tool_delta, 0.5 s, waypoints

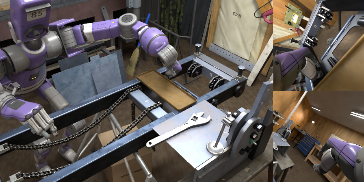R -253 559 530, 54 80 -28, 71 -60 -37, 16, tips 15 25 124, 16 69 125, 7 44 74, -10 40 66. L 149 783 1126, -36 88 30, -81 -14 -57, 4, tips 15 -33 124, 16 -60 125, 7 -44 63, -10 -43 56. Base. Camera 1555, -1 61 79, 100 1 0

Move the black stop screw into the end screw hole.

R500500500500500500501t500499500i500500500m500500500r500500500 L500500500500500500508t500505500i500495500m500501500r500500500 B500500500
